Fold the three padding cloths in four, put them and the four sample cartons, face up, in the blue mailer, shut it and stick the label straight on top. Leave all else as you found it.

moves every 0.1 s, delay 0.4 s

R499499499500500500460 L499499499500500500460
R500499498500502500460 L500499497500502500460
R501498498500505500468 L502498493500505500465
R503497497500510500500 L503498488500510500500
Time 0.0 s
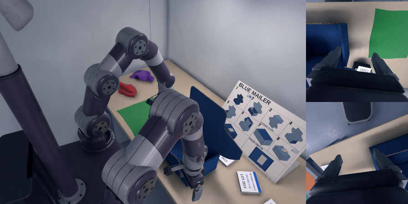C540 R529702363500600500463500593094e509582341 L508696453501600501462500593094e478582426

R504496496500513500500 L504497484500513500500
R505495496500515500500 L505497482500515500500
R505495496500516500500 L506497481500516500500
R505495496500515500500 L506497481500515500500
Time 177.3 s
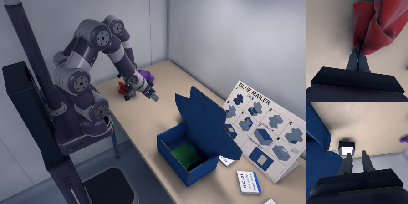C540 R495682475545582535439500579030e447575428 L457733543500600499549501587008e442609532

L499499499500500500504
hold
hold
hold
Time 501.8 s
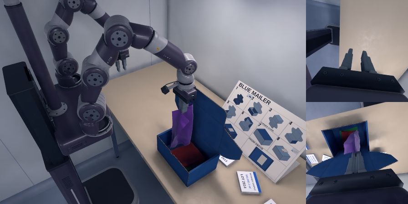C540 R526664430500600499446501584002e469569420 L445675532499600500584500554028e405569506

hold
hold
hold
hold
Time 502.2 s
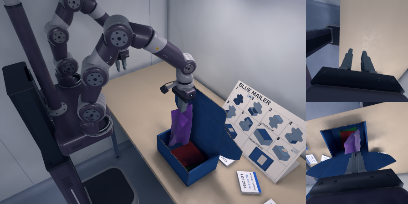C540 R525664431500600500446500584002e468569420 L445675532500600500584500554028e405569506

hold
hold
hold
hold
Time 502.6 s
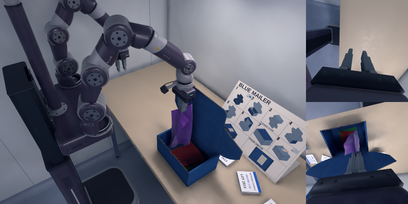C540 R525664431500600500446500584002e468569420 L445675532500600500584500554028e405569506

hold
hold
hold
hold
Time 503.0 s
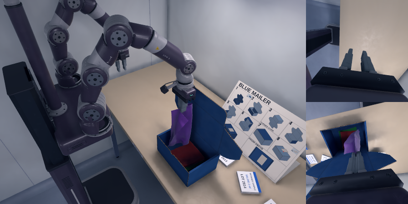C540 R525664431500600500446500584002e468569420 L445675532500600500584500554028e405569506

hold
hold
hold
hold
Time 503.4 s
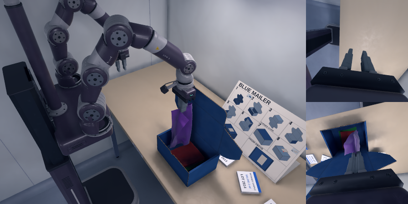C540 R526664431500600500446500584002e468569420 L445675532500600500584500554028e405569506

hold
R500502497
R502505495
R505507491
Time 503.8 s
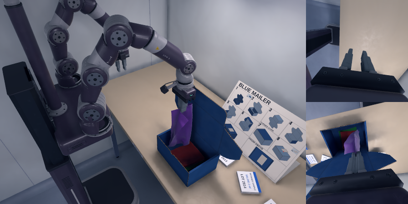C540 R526664431500600500446500584002e468569420 L445675532500600500584500554028e405569506

R507509488
R508508486
R509506485500501500500
R509506485
R508506485
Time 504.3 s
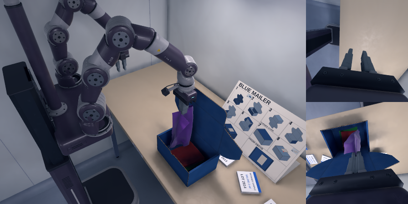C540 R527666429500600500445500584002e470570419 L445675532500600500584500554028e405569506

R508506486500500499500
R508507486
R508508486
R509508486
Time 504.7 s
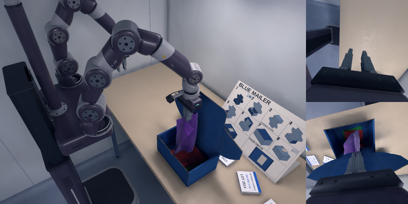C540 R531670423499600500446499584002e475573417 L445675532500600500584500554028e405569506

R508508487
R507509487
R505507490
R503505493
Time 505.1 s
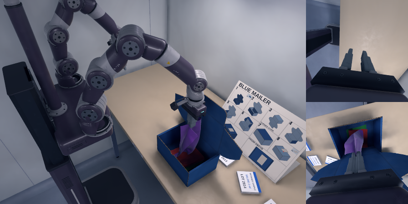C540 R535673417500600501446500584002e479576414 L445675532500600500584500554028e405569506

R501502497
hold
hold
hold
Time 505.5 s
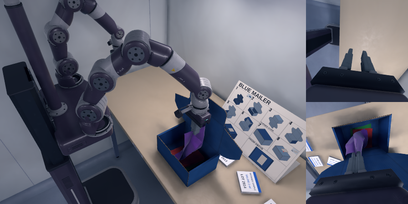C540 R539677411500600500446500584002e483579412 L445675532500600500584500554028e405569506

hold
hold
hold
R498493502
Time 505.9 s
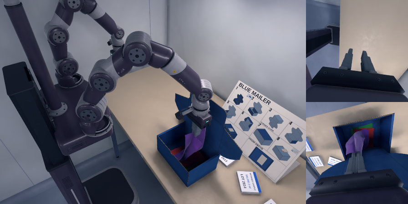C540 R539678410500600500446500584002e484579412 L445675532500600500584500554028e405569506

R496487504500500499500
R493481507500500498500
R491477509500500498500
R490475510500500498500
